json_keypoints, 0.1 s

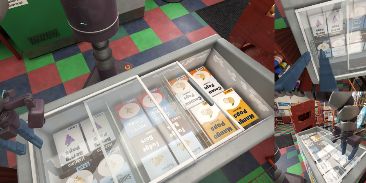R 742 134 909, 13 16 -98, -68 74 3, 39. Camera 768 516 1540, -47 -15 -87, -30 95 0
{"arm": {"points": [725.8, 115.3, 1026.6, 761.6, 112.6, 908.4, 721.7, 156.1, 910.1]}}

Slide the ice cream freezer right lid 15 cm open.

{"arm": {"points": [740.8, 106.9, 1006.0, 781.6, 105.8, 889.4, 740.2, 147.8, 889.4]}}
